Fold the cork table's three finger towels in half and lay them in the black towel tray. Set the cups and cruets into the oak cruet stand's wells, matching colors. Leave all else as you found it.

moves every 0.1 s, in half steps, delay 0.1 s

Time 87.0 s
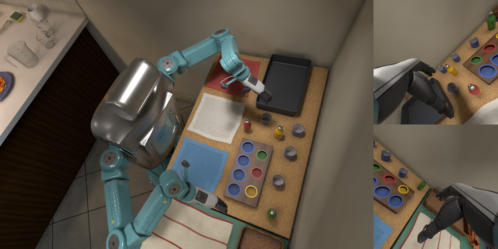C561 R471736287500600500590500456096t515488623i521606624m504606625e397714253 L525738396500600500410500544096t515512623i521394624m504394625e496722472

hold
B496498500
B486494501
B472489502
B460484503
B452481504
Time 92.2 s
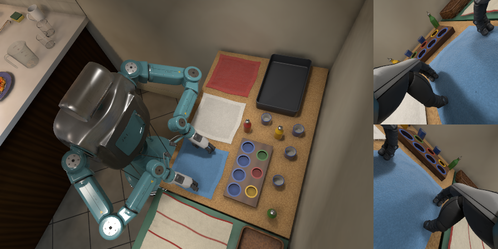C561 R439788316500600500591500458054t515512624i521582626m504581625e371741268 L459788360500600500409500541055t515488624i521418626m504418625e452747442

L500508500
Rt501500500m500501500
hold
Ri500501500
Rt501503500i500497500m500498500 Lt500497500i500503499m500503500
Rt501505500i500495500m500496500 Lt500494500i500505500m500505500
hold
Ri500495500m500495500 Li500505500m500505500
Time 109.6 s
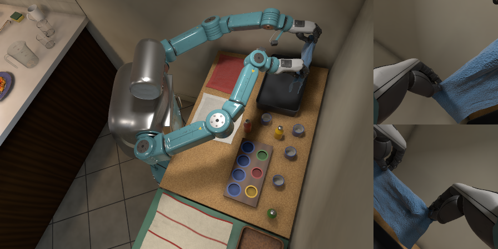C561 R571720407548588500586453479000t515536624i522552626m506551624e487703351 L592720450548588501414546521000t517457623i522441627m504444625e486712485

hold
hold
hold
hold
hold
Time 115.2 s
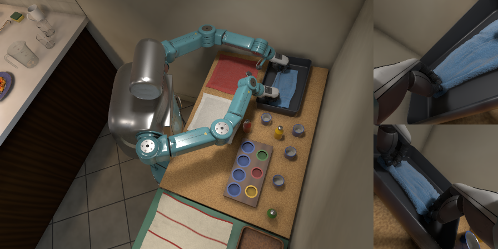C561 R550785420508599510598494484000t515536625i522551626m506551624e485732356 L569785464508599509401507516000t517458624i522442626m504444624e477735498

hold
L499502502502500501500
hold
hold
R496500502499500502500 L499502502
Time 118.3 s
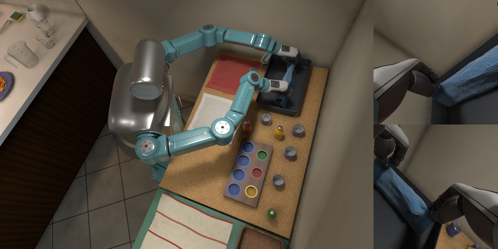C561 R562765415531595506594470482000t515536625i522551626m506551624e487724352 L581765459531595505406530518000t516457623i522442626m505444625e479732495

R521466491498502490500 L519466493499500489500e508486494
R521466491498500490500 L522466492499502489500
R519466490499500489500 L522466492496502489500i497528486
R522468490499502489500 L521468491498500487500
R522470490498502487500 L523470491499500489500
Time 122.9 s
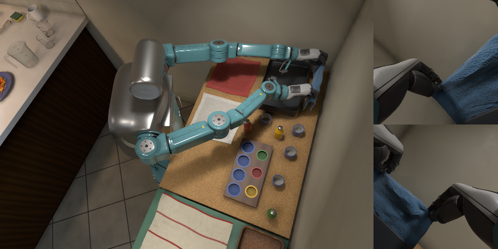C561 R591758402565576499575436483000t515536625i522551626m506551624e484727362 L610758446565576499425564517000t517457623i523442626m505444625e490731465

hold
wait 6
R496500502 L496502502
R492502504 L492502504
R485502506 L488502508
R481502507 L481502510
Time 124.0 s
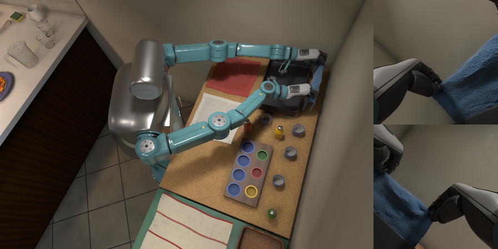C561 R590758403565576499575436483000t515536625i522551626m506551624e484727361 L609758447565576499425564517000t517457623i523442626m505444625e489732467

R477504509 L477504512
R475506511 L473506514
R473508511 L473508514
R474508509 L474508512e482516540
R473510511e500516487 L474510512
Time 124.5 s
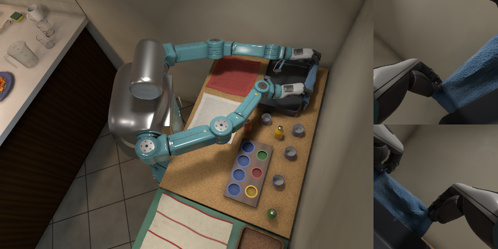C561 R583759406565576499575436483000t515536625i522551626m506551624e486728355 L603759449565576499425564517000t517457623i523442626m505444625e485739478

R475510511500502503500e498522493 L474512512500502503500
R475512511 L474512512
R475514511500502503500 L474516512502502504500
R475514511500500503500 L477516512502500504500
R475516511500500506500 L477518512500500506500
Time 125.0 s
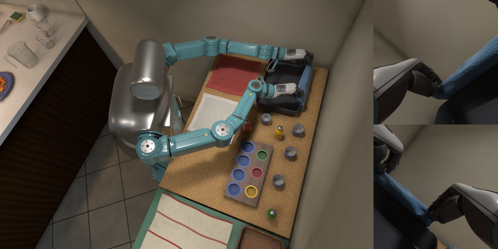C561 R577763409563577499576437482000t515536625i522551626m506551624e486732353 L596762452564577499424563518000t517457623i523442626m505444625e480743487

R478518508500500506500 L478518510
R478518510 L478518510500500506500
R479520509500500506500 L479520509500500506500
R479520509 L481522510500500506500
R481520507500500506500 L481524510500498506500
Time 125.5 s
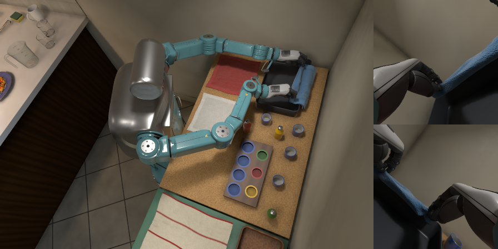C561 R570767411560580499579441481000t515536625i522551626m506551624e485734353 L589767455560580499422559519000t517457623i523442626m505444625e476745492

R481520507501498508500 L481522510502498507500
R481522507501498508500 L481520510502500507500
R481522507501500508500 L481522507501500508500
R482522509502500510500 L482524509502498510500
R482520509501498511500 L482522509501498511500
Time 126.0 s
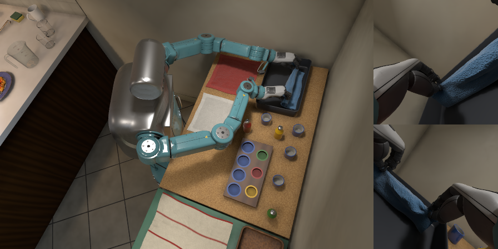C561 R565773414555584501582446482000t515536625i522551626m506551624e485737353 L584773457555584500418554518000t517457623i523443626m505444625e473746496

R481520507501498511500 L482520509502500513500
R481522507501498511500e499500502 L482520509502500513500
R484522507502498513500 L482520509502498513500
R482520509503498515500 L482520509501498514500
R481520507503500515500 L482520509503498515500
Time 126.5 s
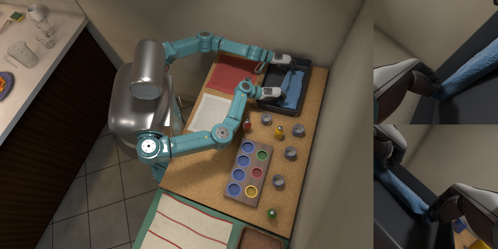C561 R560779416546589503588456482000t515536625i522551626m506551624e484738353 L579779460545589503412544518000t517457623i523443626m505444625e472745498

R481516507501500514500 L482518509503498515500
R484514507501498514500 L482516509503498515500
R485512506502498513500e503492500 L485512508502498513500
R489510504502498510500 L489510507501500508500
R493506502500500506500 L493506505500500506500
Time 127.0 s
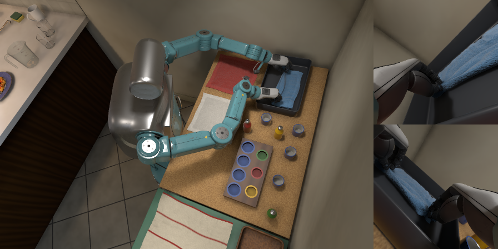C561 R554784418533594505593468482000t515536625i522551626m506551624e484738354 L573784462533594505407532517000t517457624i523443626m505444625e471744500

R496504502499500504500
L500502500
R500500497
hold
hold
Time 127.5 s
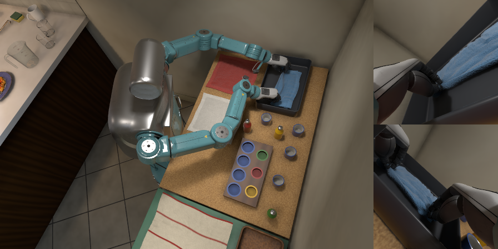C561 R553785419530595505594471483000t515536625i522551626m506550624e484738354 L572785462531595505406529518000t517457624i523443626m505444625e471743500

R500500500500500503500t505537481i496473485 L499500502502500504500i496526487m500510495
R499498502500500506500t503525489i498484492m498499498 L499500502502500507500t502480489i497516492m500503497
R497496500502498507500t501500498i499509500m498514501 L499500502501498508500t499505499i498496498m500489500
R498498499501498508500t501482500i501522500m498523501 L499498502501498508500t499524501i499482499m500485500
R498498499501500508500t503478500i503522500m499520501 L500496503502500507500t500527502i500480500m500482501
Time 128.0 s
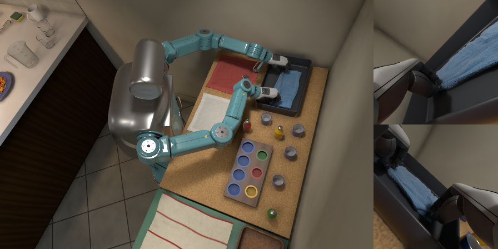C561 R553785419527596507595474483002t513537624i519553626m505555624e484738354 L572785463527596506405525517002t515458623i521442625m504441624e472742500

R497496503502500507500t501482501i502519500m500514501 L499498502500500506500t500522501m500487501
R499498502500500506500t500493500i500509499 L497498500500500506500t500509500i500494500m500493501
R499498502500498506500i500503499 L497498500502500507500t500502500i500499500m500498500
R497498503501498508500 L499498502501498508500i500501500
R499496502502500507500 L499496502499498507500t500499500
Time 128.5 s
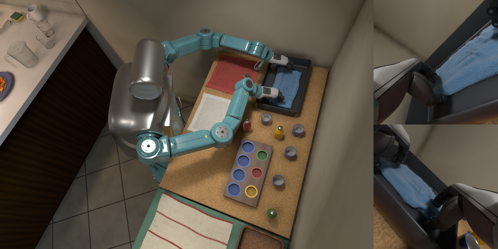C561 R552784419521598507597481483046t515516624i521577625m504577626e484737354 L571784463521598508403519517047t515484624i521422625m504423625e474741499

R499492502 L500490500
R501484498 L501484498
R501476498i500500501 L501476498
R503466497498500499500 L501468498501500498500
R504456498e510466495 L504456498e505478507
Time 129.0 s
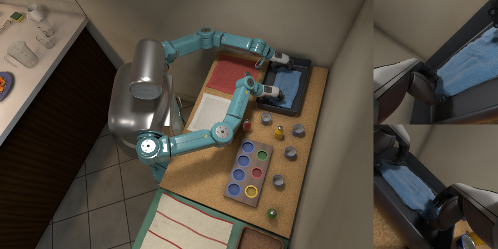C561 R552781419518598508597484483046t515516624i521577625m504577626e485735354 L571781463517598507403516516045t515484624i521423625m504423625e475739498

R505450497500500497500e512456495 L505450497500500497500e506474505
R507446495e509460492 L505444497498500496500
R505444497500500497500e507466495 L507442495
R508442496498500496500 L510442495500502497500
R511442493498500496500e505462497 L511442493501502496500
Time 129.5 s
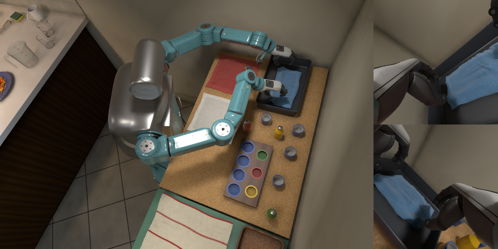C561 R553767418520598508597482483046t515516624i521577626m504577626e487725353 L572767462520598507403519516045t515484624i521423625m504423625e476733499

R512442492500500494500e505454494 L511442493500500494500
R512442492e502458494 L511444491500500494500
R511444491500502497500e501468496 L513446490
R512450489498502496500e500474494 L513450490498500496500
R512458492500500494500 L511456491498500496500
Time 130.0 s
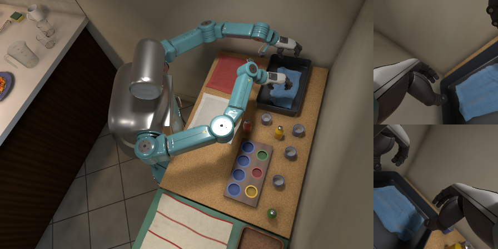C561 R556751416524597507596478483046t515516624i521577626m504577626e488715351 L576751460524597507404523517045t515484624i521423625m504423625e479727497

R511464493 L508464494
R507474495500500497500 L507474495500500497500
R505482497 L505482497
L504492498
hold
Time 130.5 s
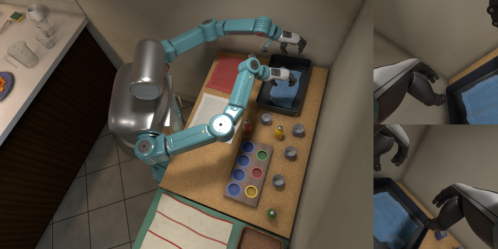C561 R559743414527596506595475483046t515516624i521577626m504577626e488711351 L578743458527596506405525517045t515484624i521423625m504423625e481723494

R500500500
hold
B499500500
B493502499
B481506497
B468510495
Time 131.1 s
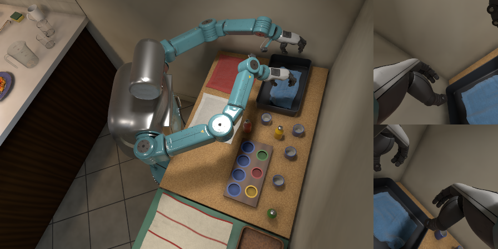C561 R558743414527596506595475483046t515516624i521577626m504577626e487711351 L577743458526596506405525517045t515484624i521423625m504423625e481723494

B457513494
B449515493
B445517492
B444518491
B445517492
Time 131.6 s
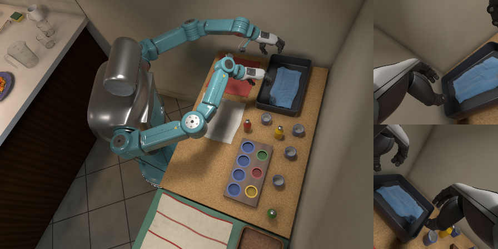C561 R531742419527596506595474480046t515516624i521577626m504577626e461711357 L552742462527596505405525520045t515484624i521423625m504423625e459723500

L500500500 B450515493
B458513494
B469509495
B481505497
hold
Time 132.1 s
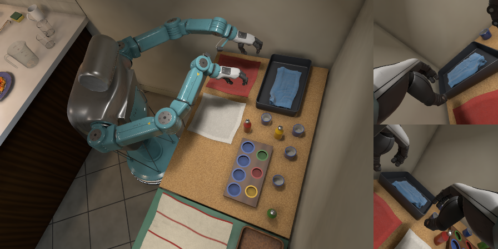C561 R508742424528596505594474478046t515516624i521577626m504577626e435711364 L529742467527596505406526522045t515484624i521423625m504423625e436723507

hold
hold
hold
hold
hold
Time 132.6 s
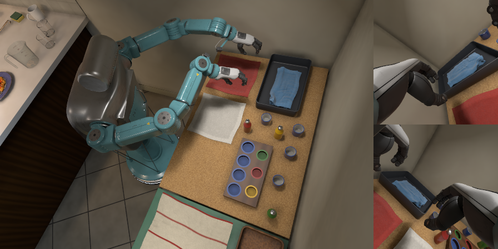C561 R508742423527596505594474478046t515516624i521577626m504577626e433711364 L529742466527596505406525522045t515484624i521423625m504423625e435723507

hold
R495502493499500502500 L494502495
R488502487e503490481 L488504487500502503500
R483506480499502504500e500484472 L480506480499502504500
R478508473500504506500e503488471 L475508474499502504500
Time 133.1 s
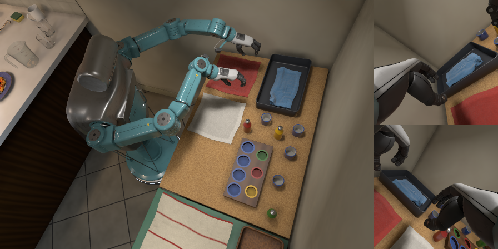C561 R506743422527596504594475478046t515516624i521577626m504577626e433710362 L527743465526596504406524523045t515484624i521423625m504423625e435723508

R472512466499504507500 L470512470498504506500
R468516460498504509500 L464518465498504509500
R464522456498504509500 L460520458498504509500
R458526454498506509500 L455526454499506510500
R458530451499506510500 L453530453499506510500
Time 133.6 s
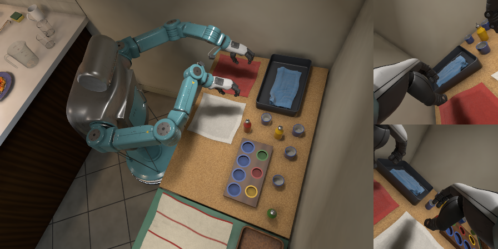C561 R497747411520598502595481474046t515516624i521577626m504577626e434710351 L518747455520598502405519526045t515484624i521423625m504423625e434725508

R459534452499506510500 L455534451498506509500
R459538452499506510500e495512454 L456536453498506509500
R461538454497506510500 L458540457499506510500
R464540456498506509500 L460540458499506510500
R464542459499506510500 L462542458499508510500
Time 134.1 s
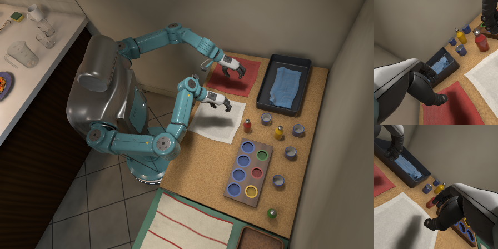C561 R486757398512599500594489469046t515516624i521577626m504577626e433714337 L505757442512599500406511531045t515484624i521423625m504423625e434730507

R465544460499506510500 L465544460501506508500e501514490
R467546462499506507500 L466546463499506507500
R467550464501508508500 L466548463499506507500
R467552464501508508500 L467552464501506508500
R470556464499506507500 L470556467501508508500
